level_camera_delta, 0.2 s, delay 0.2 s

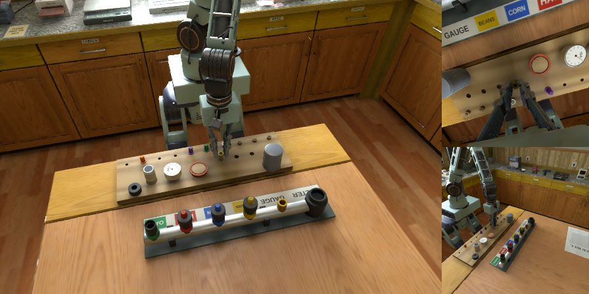R -12 631 614, 0 100 0, -98 0 -19, 19. Base. Camera 694, -1 71 70, 100 2 0

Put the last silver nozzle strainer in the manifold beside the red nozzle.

R487430479500508501494
